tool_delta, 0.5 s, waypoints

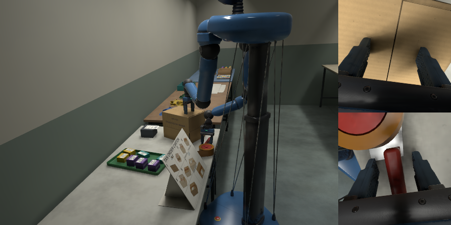R 224 823 1729, -14 94 -31, -91 0 42, 55. L 120 614 1923, -1 100 1, -69 0 -72, 75. Base. Camera 850, -2 30 95, 100 7 0

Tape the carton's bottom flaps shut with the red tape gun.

R496501507500500500460 L501501510500500500501 B500500500
